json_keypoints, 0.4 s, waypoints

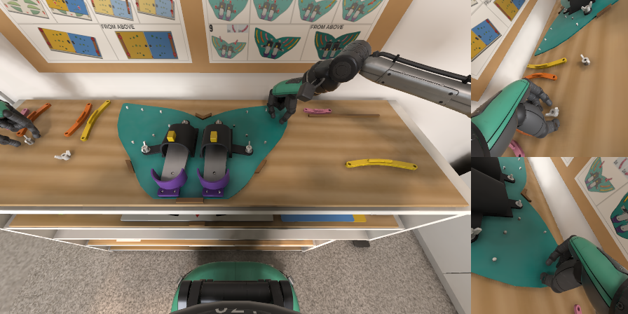R 564 -127 31, 0 0 -100, 72 70 0, 7, tips 16 32 124, 16 63 125, 7 44 73, -10 41 65, -21 39 58. L 480 571 32, 0 0 -100, -65 76 0, 16, tips 15 -25 125, 15 -70 126, 7 -43 74, -9 -40 66, -21 -39 60. Base. Head 0 43. Camera 172 0 386, 57 0 -82, 0 -100 0
{"right": {"points": [563.6, -126.9, 150.8, 554.4, -136.1, 30.7, 573.6, -117.4, 30.8], "thumb": [15.6, 31.5, 124.3], "index": [15.5, 62.9, 125.2], "middle": [6.5, 43.8, 73.0], "ring": [-9.8, 40.8, 64.5], "little": [-21.4, 39.4, 58.1]}, "left": {"points": [479.8, 570.6, 152.4, 468.2, 584.3, 32.4, 491.7, 556.7, 32.5], "thumb": [14.6, -25.4, 124.8], "index": [15.0, -69.8, 125.9], "middle": [6.6, -43.5, 73.9], "ring": [-9.5, -39.6, 66.1], "little": [-21.4, -38.8, 59.6]}, "base": [0.0, 0.0, 0.000], "head": [0.000, 0.748]}

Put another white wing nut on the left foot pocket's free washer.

{"right": {"points": [563.8, -127.0, 149.9, 554.3, -136.4, 29.9, 573.9, -117.3, 29.9], "thumb": [15.5, 30.7, 124.5], "index": [15.4, 62.9, 125.0], "middle": [6.5, 43.7, 73.0], "ring": [-9.9, 40.8, 63.8], "little": [-21.2, 39.5, 58.1]}, "left": {"points": [480.1, 570.7, 144.6, 468.6, 584.5, 24.6, 491.9, 557.0, 24.6], "thumb": [14.7, -25.4, 124.7], "index": [14.9, -69.0, 125.9], "middle": [6.6, -43.5, 74.0], "ring": [-9.5, -39.6, 65.7], "little": [-21.1, -39.3, 59.3]}, "base": [-0.1, 0.1, 0.001], "head": [0.000, 0.746]}
